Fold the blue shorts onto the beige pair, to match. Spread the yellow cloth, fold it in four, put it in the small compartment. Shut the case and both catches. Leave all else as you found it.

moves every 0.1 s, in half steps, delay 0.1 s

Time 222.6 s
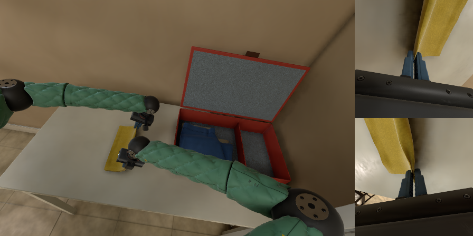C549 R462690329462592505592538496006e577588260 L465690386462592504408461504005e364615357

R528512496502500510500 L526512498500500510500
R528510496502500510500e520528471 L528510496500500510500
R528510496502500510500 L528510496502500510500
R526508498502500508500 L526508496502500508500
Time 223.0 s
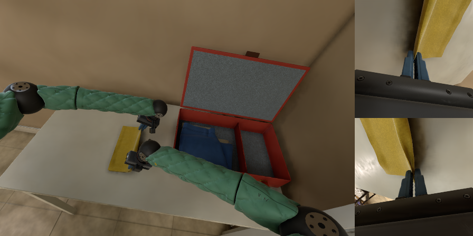C549 R469693329455589505589545497006e583594251 L472694386454589505411454504005e378615354

R528508496499500506500 L528506496501500506500
R528504498499500506500 L528504498501500506500
R526502498501500506500 L528502496
R516500497 L516500497
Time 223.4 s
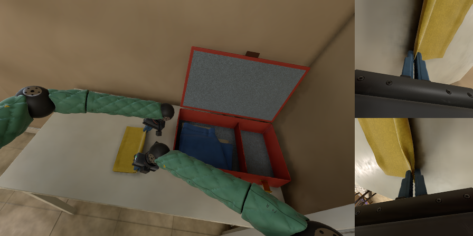C549 R476695328451587506587549497006e587598244 L478696386450587505413450503005e387617352

hold
R496498499 L496496501
L496496501500500502500
hold
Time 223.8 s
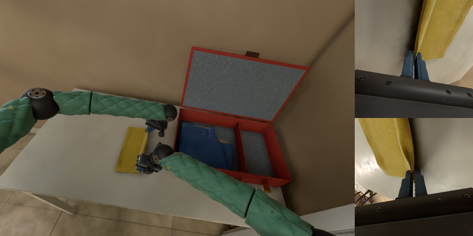C549 R477695328450586506586550497006e587598243 L480696385450587506413450503005e387617352

R500496498
hold
hold
R494496499 L496498499
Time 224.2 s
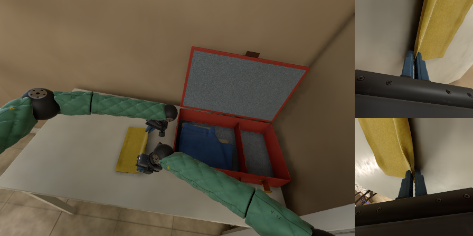C549 R477695328450586506586550497006e587598243 L480696386449586506414449503005e388617351

L494498499
R494496499
L496496499
hold
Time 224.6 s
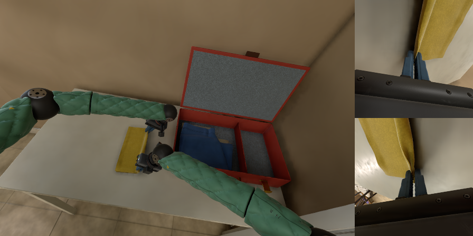C549 R476695328450586506587550497006e587598244 L480696386449586506414449503005e387617352

hold
R498494498500500500538 L498494498500500500540e517500494
R498492498e495502507 L498492498e519490494
R498490498 L498488498e519484494
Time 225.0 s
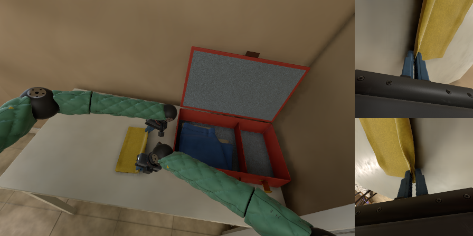C549 R476695328450586506587550497030e587598244 L479695386450586506414449503017e388615352

R498488498 L498488498e521486493
L498490498e521492493
R500490498 L500488498e519504494
R505484497 L505482497e523508493
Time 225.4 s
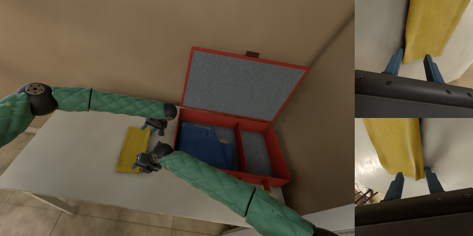C549 R476694328450586506586550497044e587597244 L479694386449586506414449503045e388611352

R512474497 L514476497e528504490
R516470497 L518470496
R515468495 L517468494
R511472495 L511472495
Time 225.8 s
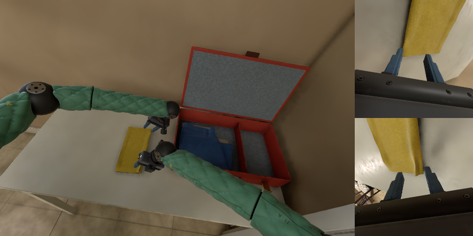C549 R480688328450586506586550497044e589595239 L483689385449586506414449503045e391609351

R508474498 L508472498500500498500
R504478501496508499500 L502476498501492494500
R501478504491516498500 L495478497503484487500
R499478506489520498500 L489480494504478483500
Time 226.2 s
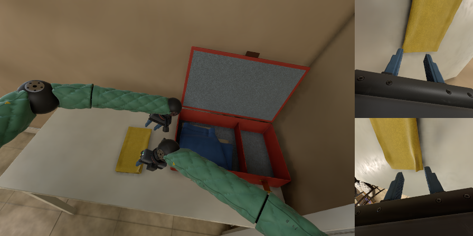C549 R481684328450587506586550493044e589594237 L484684385452587504412452500045e391608351

R499480506487524499500 L482478492504476481500
R499480506485526497500 L476480491504474481500e456506512
R500480508485526497500e490482519 L471480490506474480500e450502513
R500482510487526499500e490482519 L467480489506472480500e440506515
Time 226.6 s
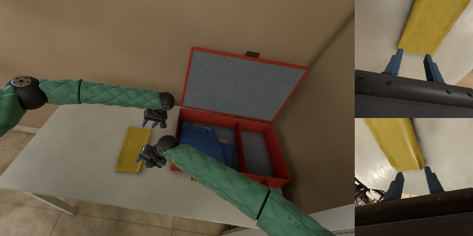C549 R482680330453588506584546471044e588589239 L480680383465594500408466480045e377607355

R501482514487526499500 L462482486504472479500e435512512
R501484514485526497500 L460484484504472479500e428512510
R501486514485526497500 L460484484504472479500
R499486515485528497500 L460484484505472478500
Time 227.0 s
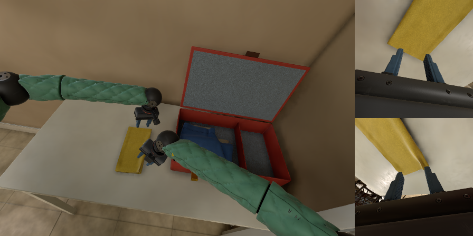C549 R482677333455589506576541451044e586583242 L472677381481598498410481460045e359607357

R499492513485528499500 L461492482505472478500
R500490516487528499500 L467490481504472479500e434536500
R501492516485528497500 L471492480504472479500e436540498
R500496516485528497500 L477496478500470482500
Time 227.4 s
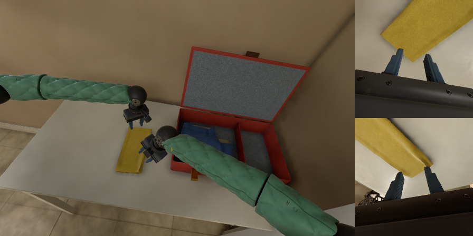C549 R483676336457590506566536434044e585582244 L466676377494600499417495444045e346610358

R500496516485528499500 L479494478498468482500
R498500517487530499500e481490533 L482500475495468485500
R496500519487530499500 L482502475493466485500
R494500520487528499500 L484502475491466486500
